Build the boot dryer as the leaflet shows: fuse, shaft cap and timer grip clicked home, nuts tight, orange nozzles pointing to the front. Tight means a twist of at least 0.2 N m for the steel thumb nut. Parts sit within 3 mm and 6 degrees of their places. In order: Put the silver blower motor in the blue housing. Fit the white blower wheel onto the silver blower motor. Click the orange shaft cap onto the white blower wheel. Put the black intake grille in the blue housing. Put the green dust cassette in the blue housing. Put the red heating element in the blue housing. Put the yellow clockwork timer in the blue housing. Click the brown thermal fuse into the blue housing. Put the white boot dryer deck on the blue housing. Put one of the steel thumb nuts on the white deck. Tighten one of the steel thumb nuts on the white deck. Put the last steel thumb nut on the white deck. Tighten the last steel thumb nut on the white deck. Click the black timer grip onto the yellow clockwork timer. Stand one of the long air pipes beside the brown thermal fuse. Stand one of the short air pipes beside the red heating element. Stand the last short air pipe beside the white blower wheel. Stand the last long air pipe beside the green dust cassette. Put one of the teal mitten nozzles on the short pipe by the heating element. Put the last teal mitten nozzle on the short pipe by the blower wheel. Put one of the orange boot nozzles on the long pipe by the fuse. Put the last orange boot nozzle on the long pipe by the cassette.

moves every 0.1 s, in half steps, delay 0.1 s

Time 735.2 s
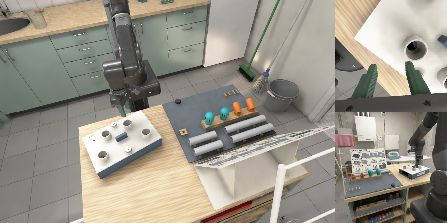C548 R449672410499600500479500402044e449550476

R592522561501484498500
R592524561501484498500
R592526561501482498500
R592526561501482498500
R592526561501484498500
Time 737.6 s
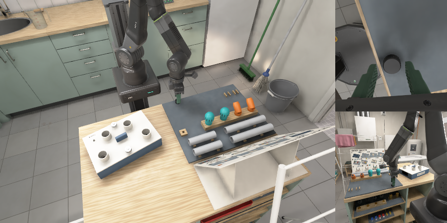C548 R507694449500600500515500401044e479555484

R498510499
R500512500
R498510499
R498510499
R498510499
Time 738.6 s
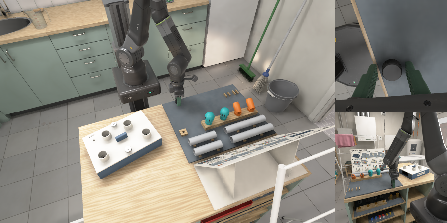C548 R507699448500600500515500401044e484557481

hold
hold
hold
hold
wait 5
R498488499
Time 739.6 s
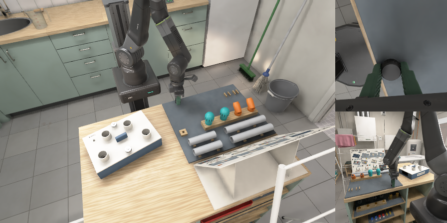C548 R507699448500600500515500401029e484557481

R498472499
R491446496500498500500
R478428488500494500500
R458424472500486500500
R441432456500480500500
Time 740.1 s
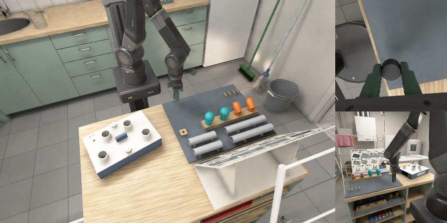C548 R504686446500600500519500402029e473552486

R428448444500476500500
R419464438499474502500
R413476436499472502500
R412484434499470502500
R412490434499470502500
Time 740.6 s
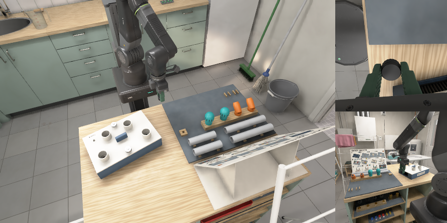C548 R484675431501600500541500409029e458549488

R412490434499470502500
R412490434499470502500
R412490434498470501500
R412492434498470501500
R412492434499470502500
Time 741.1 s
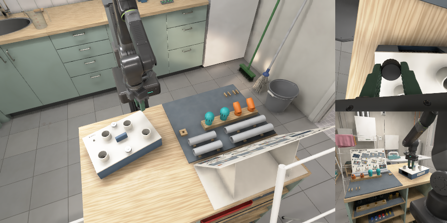C548 R461672413501600500565499424029e453549481

R412492434499470504500
R412490434499470504500
R412490434499470502500
R412492434500470500500
R412494434499470502500
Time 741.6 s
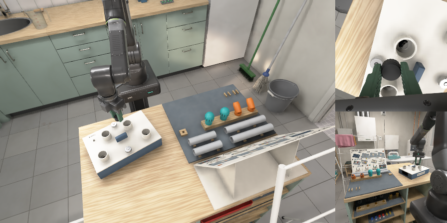C548 R438670395501600500583500445029e448553468

R413496436499472502500
R419502440499474502500
R429510446499476502500
R449518464499482502500
R470522480498490499500
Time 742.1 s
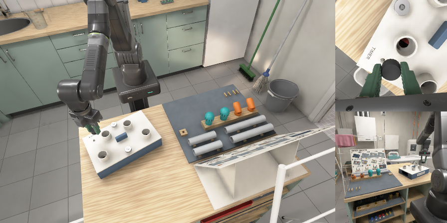C548 R416671379500600501594500467029e440559453

R487514493498496499500
hold
hold
hold
hold
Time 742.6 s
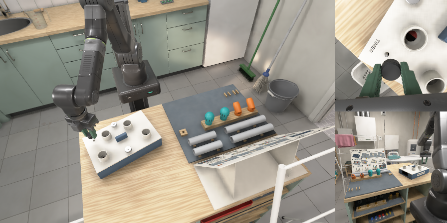C548 R414673377500600500595500469029e438562449

R503498503
R505498505
hold
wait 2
R494522509
R487544517
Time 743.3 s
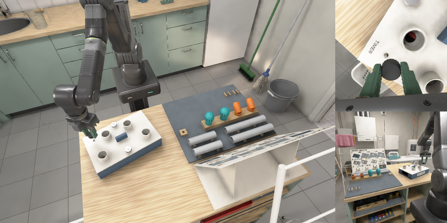C548 R414673377500600500595500469029e438561450

R490542514
R496526507
R501518502
R501516502
hold
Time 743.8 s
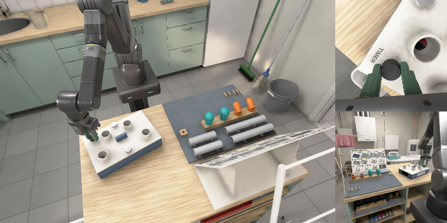C548 R412682379500600500595500469029e436564446

hold
hold
hold
R501506502
R501514502
R501512502
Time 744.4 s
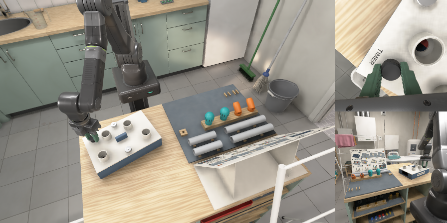C548 R412684379500600500595500469029e436564445

hold
hold
R501514502
R501516502
R501516502
hold
